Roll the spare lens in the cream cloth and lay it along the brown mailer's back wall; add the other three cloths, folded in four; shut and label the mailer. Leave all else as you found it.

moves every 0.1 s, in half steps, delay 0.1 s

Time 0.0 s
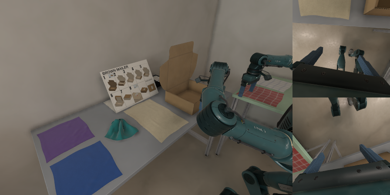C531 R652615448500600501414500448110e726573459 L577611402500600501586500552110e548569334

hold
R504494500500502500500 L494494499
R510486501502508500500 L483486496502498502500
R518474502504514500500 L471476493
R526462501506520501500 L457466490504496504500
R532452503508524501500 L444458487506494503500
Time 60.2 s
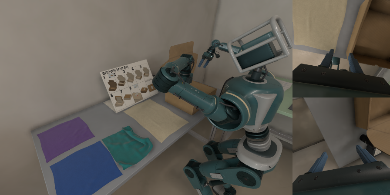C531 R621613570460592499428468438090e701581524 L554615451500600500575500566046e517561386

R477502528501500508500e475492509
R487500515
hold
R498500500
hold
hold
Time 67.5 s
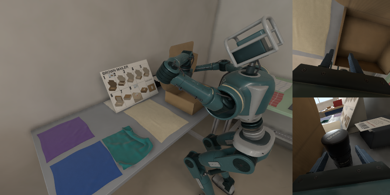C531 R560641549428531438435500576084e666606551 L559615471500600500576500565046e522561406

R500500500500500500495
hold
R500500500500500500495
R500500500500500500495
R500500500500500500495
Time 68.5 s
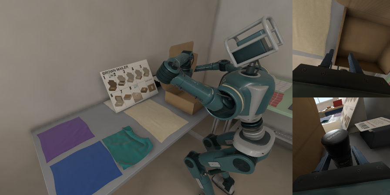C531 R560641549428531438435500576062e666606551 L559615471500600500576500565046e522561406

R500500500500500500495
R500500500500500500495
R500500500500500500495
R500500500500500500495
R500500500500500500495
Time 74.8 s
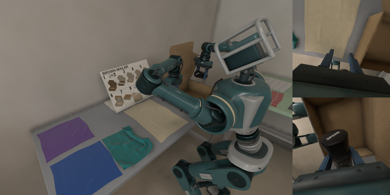C531 R597610499493600494435500576052e675562513 L536615446500600500576500565046e499561381

B496535500
B496534500
B496532500
B497529500
B497526500
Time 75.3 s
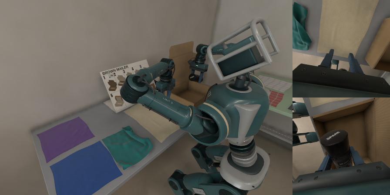C531 R584610484493600494435500576052e662562499 L523615431500600500576500565046e485561367

B498523500
B498520500
B498516500
B499511500
B499506500
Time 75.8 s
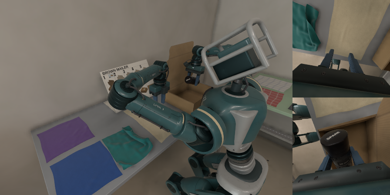C531 R575610476493600494435500576052e653562490 L515615423500600500576500565046e477561358

hold
hold
hold
hold
hold
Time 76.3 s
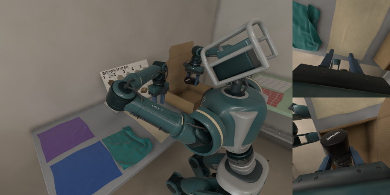C531 R574610475493600494435500576052e652562489 L514615422500600500576500565046e476561357

R491500495502500498500 L495500492500496500500
R481502488504500496500 L488500485500490500500
R468502481506500495500 L479500474500486500500
R457502476505500493500 L473500467500480500500
R449504471507500491500 L466500461500476500500
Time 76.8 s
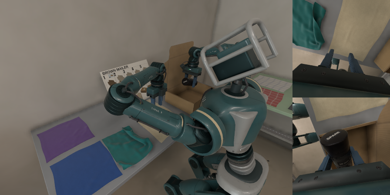C531 R569611471497600497435500576052e646559489 L510615417500600500570500571046e475562352

R442506466509500491500e414462485 L463500455500474500500
R440506466509500491500e411464477 L461500452500472500500
R440506466509500489500e411472475 L461500452500472502500
R440508466509500489500e409480473 L461500454500472502500
R440508466509500491500e412484469 L463500453498472500500
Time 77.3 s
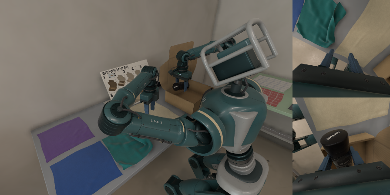C531 R553613462507600506435500576052e623550484 L500615404500600500549500587046e474568336

R442510468509500491500e418490466 L463500453500472500500
R445514469507500491500e420498466 L463500455500472500500
R445524471505500493500e425506469 L468502459500472500500
R445532473506500495500 L472504463498472500500
R447536475506500495500 L479508468498472500500
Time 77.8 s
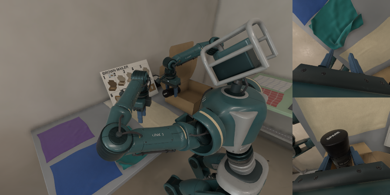C531 R537619453515598513435500576052e599548475 L490616392500600501523499597046e475577321

R447536475506500495500 L483510472500472502500
R447536473505498493500 L487512471500472502500
R447536473505498493500 L487512473500472500500
R447538475506500495500 L485512473500472500500
R452540479506500497500 L487512473500472500500
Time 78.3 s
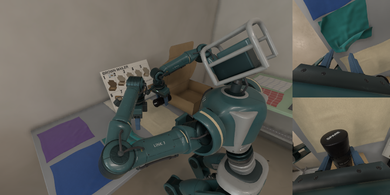C531 R523630445521596518434501576052e580556465 L486619384500600500496500600046e476585313

R464546484504500498500 L487512473500472500500
R477554488502500498500e466532477 L487510473498474500500
R489556495e477528488 L487510475498476500500
R496552498e486532505 L490510479500478500500
R500540500e491532515 L492506485500484500500
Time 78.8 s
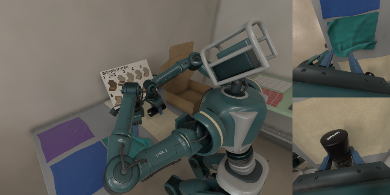C531 R515644442524595520435500576052e568566458 L482622376500600500471500596046e479592307

R500526500e493524513 L495504490500490500500
R500512500 L497502494500494500500
hold
hold
hold
R500502500
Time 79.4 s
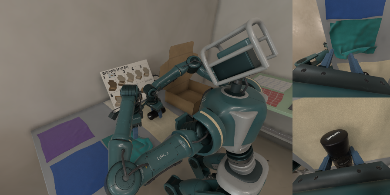C531 R515649442523595520435500576052e567571460 L481623375500600500464500593046e480595304

R500506500
R500508500
R500506500
R502508500
R502508500
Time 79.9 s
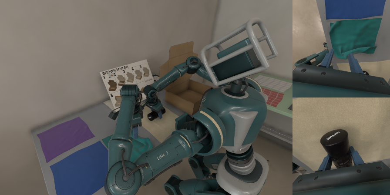C531 R515651442523595520435500576052e566572460 L481623375500600500464500593046e480595305

hold
hold
hold
R498500500500500500521
hold
hold
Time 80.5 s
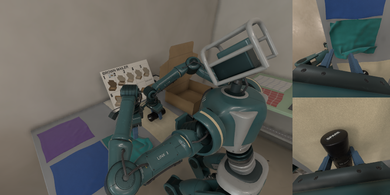C531 R515653442523595520435500576056e566573461 L481623375500600500464500593046e480595305

hold
R502500498
hold
R500500500
hold
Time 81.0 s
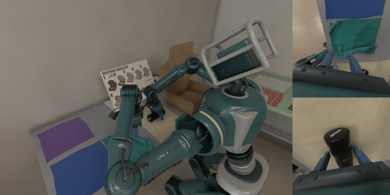C531 R515652442523595520435500576073e566572461 L482623375500600500464500593046e480595305

hold
hold
R498486498498500502500 L502500500500498500500
R493470495496498504500 L504502500500494500500
R491450493495496507500 L506504501500492500500
R489438491495496507500 L508506503500490500500
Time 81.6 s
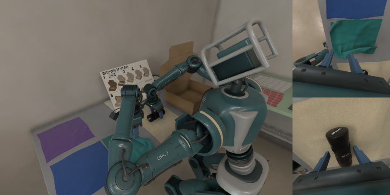C531 R514648441521596518434500575073e567571461 L482623375500600500462500592046e480595304

R496432496493492509500 L515506505500488500500
R508438503491486511500 L521508510500486500500
R526454516493478511500 L528508517500488500500
R539468526495472511500 L530510521500490500500
R545476530495470511500 L535510525500490500500
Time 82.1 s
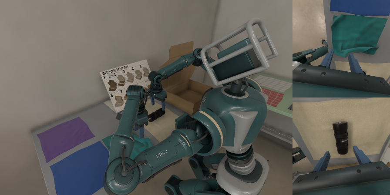C531 R517632443509599514424498565073e576562467 L488625378500600500452500588046e479593306

R547476529495468509500 L537510524500488500500
R547476527495470509500 L535510525500488500500e492464525
R545476528495470509500 L535510527500490500500e491462527
R547476529495470509500 L537510526500490500500
R547476529495470511500e578498536 L537512526500490500500
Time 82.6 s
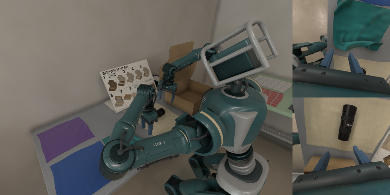C531 R530625451496599510408492540073e595558481 L497628385500600500443500582046e476585313

R547476529495470511500 L537512526500492500500
R547476527495470509500 L535512527502494500500
R545478528495468509500 L535514527502494498500
R543482524495468509500 L533516525
R536490518497470508500 L533516525500498500500e497466547
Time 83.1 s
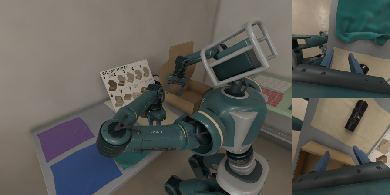C531 R543619459484599503402484511073e617560491 L507632393500600500437500578046e474576324

R527498513497470508500 L533518527
R523502512497470508500 L533516527
R523504512497468508500 L533518527
R523504510495468509500 L533518525500498500500
R523504508495470509500 L533516527
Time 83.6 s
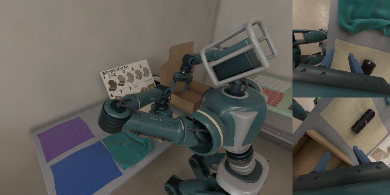C531 R550619463476597493405475482073e632568496 L516637400500600500437500577046e473569339

R523504508497470508500 L533516527
R523504510497468510500e540524502 L533518527e508482556
R523506510497468510500 L533518527e510482555
R523504510497470508500 L533516527500498500500e510488557
R523504508497470508500 L533516525e514492557
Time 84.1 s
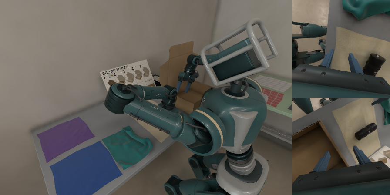C531 R557620466471594482417466456073e643576498 L526642408499600500436500577046e475564356

R523504508495470509500 L531518525e516492555
R523502508497472508500 L528516523502498500500
R519502508497476506500 L526514519
R515504505498482504500 L520508516
R510502503498488502500 L513506511
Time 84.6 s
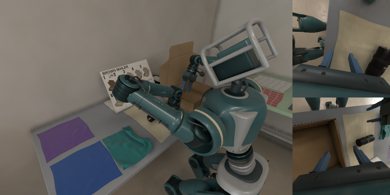C531 R562620468470591471434459438073e652583498 L534646414499600500435499576046e479562371

R504500502500494502500
hold
R500500500500500500500 L500500500
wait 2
L500502502
L498506504
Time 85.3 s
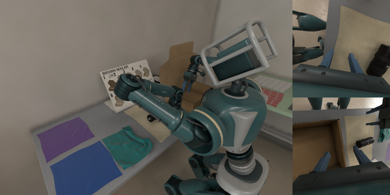C531 R563621468470591470437458435073e653584497 L535646415500600500435499576046e480562374

L498510504
L499514506
L499516506
L499516506
L498514504
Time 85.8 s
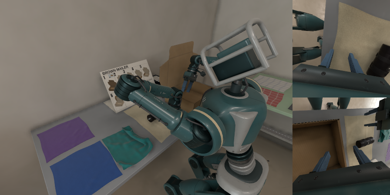C531 R563621468470591470437458435073e653584497 L535650417500600500435499576046e479563376

L498514504
L500514502
L500514500
L500512500
L500508500
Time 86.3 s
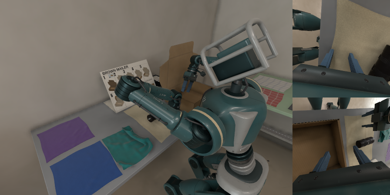C531 R563621468470591470437458435073e653584497 L534654418500600500435499576046e479566379

L500504500
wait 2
L500504500
L500504500500500500494
L498504502
L496504504500500500490
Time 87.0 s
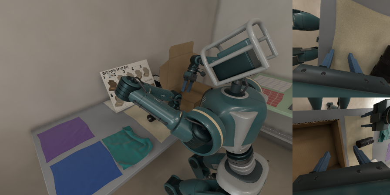C531 R563621468470591470437458435073e653584497 L534654418500600500435499576040e479566379

L494504505
L494504505500500500495
L494504505
L494504505500500500493
L494504505
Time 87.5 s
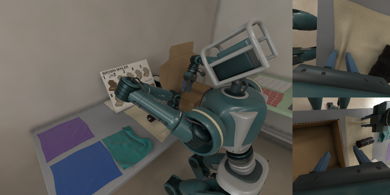C531 R563621468470591470437458435073e653584497 L533654419500600501435500576024e479567379

L494504505498498500494
L494504505
L494504505500500500494
L494504505
L494504505500500500497
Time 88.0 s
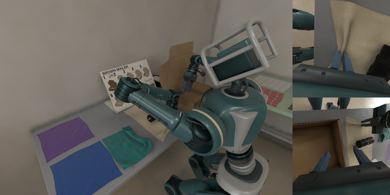C531 R563621468470591470437458435073e653584497 L532654420500600500435500576010e479567379

L494504505
L494504505
L496504504
L496504504
Le504496504
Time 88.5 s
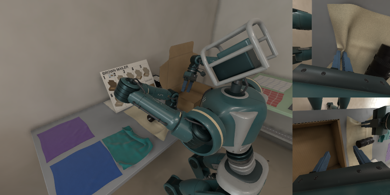C531 R563621468470591470437458435073e653584497 L531654421500600500434500576008e478568379

hold
hold
hold
L498498502
L496492504
L495480507
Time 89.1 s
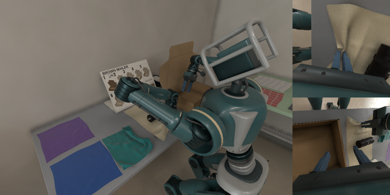C531 R563621468470591470437458435073e653584497 L531654422500600500435500576007e479567379

L495472509
L493466511498500498500
L489464513494500497500
L487464513493500495500
L487466515493500493500
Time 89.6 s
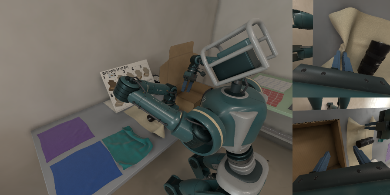C531 R563621468470591470437458435073e653584497 L529647424501600498434503575007e478565376

L486468520491500493500
L484470522489500493500
L482474522489500491500
L480476524491500491500
L479480526491500491500
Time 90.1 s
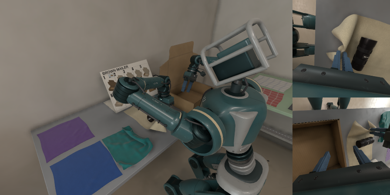C531 R563621468470591470437458435073e653584497 L525638429509599489435514575007e478566375

L477484526489500491500e506504518
L477486528489500491500
L477486528489500491500
L479494526489500491500
L479500526489500491500
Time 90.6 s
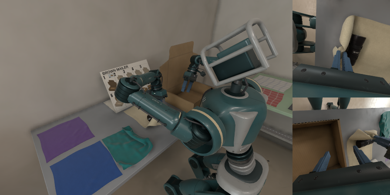C531 R563621468470591470437458435073e653584497 L518633437518596479437527573008e479568380

L479506526489500491500
L479508526489500491500
L479510526489500491500
L480510524489500491500
L482514522489500491500
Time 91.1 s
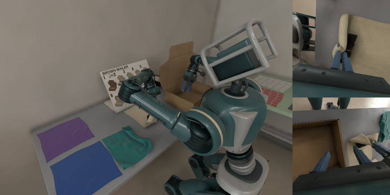C531 R563621468470591470437458435073e653584497 L512634444527591469440541569008e480574388

L484516520489500491500
L484518518489500491500
L484518518489500493500
L486520518491500493500
L488520517493500493500
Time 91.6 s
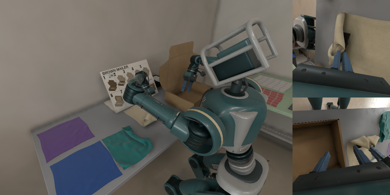C531 R563621468470591470437458435073e653584497 L507638449535585460444553564008e484582397

L489516513496500496500
L493510509496500498500
hold
L500504500
L500502500
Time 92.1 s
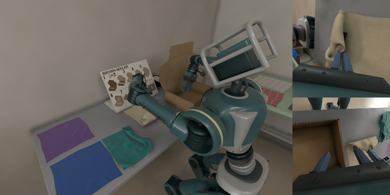C531 R563621468470591470437458435073e653584497 L505642452538581456447559561008e487587402

hold
hold
hold
R496502496502504500500
R491502493502510500496
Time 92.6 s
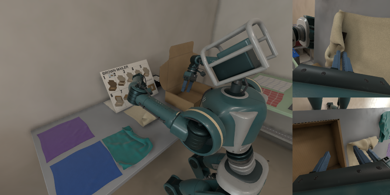C531 R563621468470591470436458435073e653584497 L505642452538581456447559561008e487587402

R487502489504516502500
R483504488506522503497
R478506484508528503500
R474506483508532503497
R474506483508532503500e476474500
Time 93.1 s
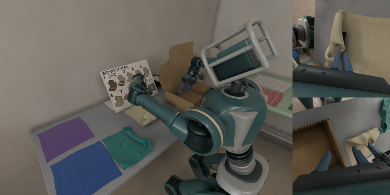C531 R559622464464591482425460447063e651582498 L505642452538581456447558561008e487587402

R476506482508532503497e468468497
R476506482508532501500
R476506482508534503497
R476506482508534503500
R476504482510532503497
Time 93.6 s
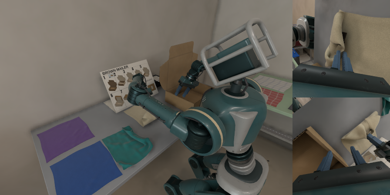C531 R552624459458591502413461470057e641574497 L505642452538581456447558561008e487587402

R476504482510532503500
R476506480508534503497
R478506482506532503500e436460478
R478506482507532505500
R476508480505530512500
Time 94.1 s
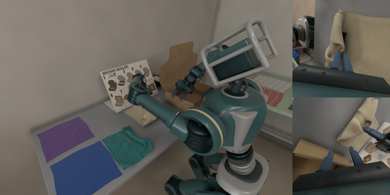C531 R545625454459589522409460494051e624563493 L505642452538581456447558561008e487587402

R472514479504526518500
R472516479504524520500
R472516479504524522497
R472516479502524524500
R472518479502524524500
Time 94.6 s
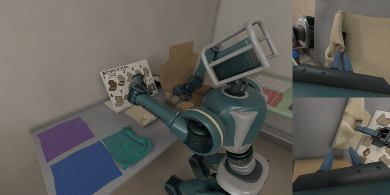C531 R538629448452580536418444515048e607559487 L505642452538581456447558561008e487587402

R472516479502526524500e432500463
R472516479502524524500e432502459
R474516479502524524500
R474516479502524524497
R474516479502524524500
